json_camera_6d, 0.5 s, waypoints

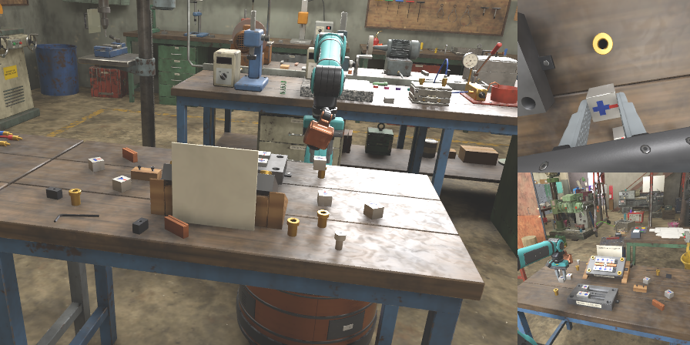R 178 -41 1334, -4 93 36, 100 7 -6, 35. Base. Camera 524, 5 -93 -36
{"arm": {"position": [0.178, -0.041, 1.334], "rotation": [0.080, -0.358, 0.930, 0.996, 0.068, -0.059], "gripper": 0.035}, "base": [0.000, 0.000, 0.000]}

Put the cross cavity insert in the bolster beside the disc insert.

{"arm": {"position": [0.070, -0.080, 1.384], "rotation": [0.754, -0.196, 0.627, 0.655, 0.308, -0.691], "gripper": 0.000}, "base": [0.000, 0.000, 0.000]}
